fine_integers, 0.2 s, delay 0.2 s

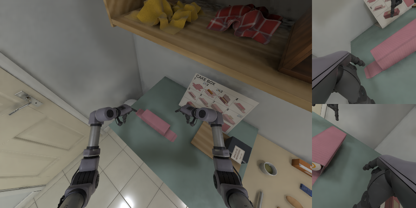R 569 -195 91, 4 4 -100, 81 59 5, 72, tips 16 -13 123, 26 105 125, 5 44 74, -11 40 66, -27 38 60. L 571 191 94, 4 -4 -100, -81 58 -5, 72, tips 15 12 123, 26 -105 125, 5 -44 74, -11 -40 66, -27 -38 59. Base. Head 0 57. Camera 230 0 786, 54 0 -84, 0 -100 0
56899,-19518,9123,14215,27830,785,7176,1566,-1254,12276,2585,10478,12467,500,4365,7447,-1130,4010,6606,-2703,3759,5983,57078,19074,9356,-14252,27814,-813,7174,1482,1249,12290,2585,-10474,12468,500,-4375,7396,-1129,-3988,6583,-2710,-3783,5910,0,0,0,-12,9994

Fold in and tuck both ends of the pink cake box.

56945,-19433,9122,14214,27827,771,7159,1551,-1263,12272,2606,10474,12482,500,4302,7403,-1123,3957,6568,-2689,3749,5938,57116,19153,9405,-14250,27810,-832,7128,1495,1250,12297,2575,-10474,12482,500,-4388,7370,-1135,-3987,6593,-2715,-3781,5919,1330,10947,-1882,-19,10006
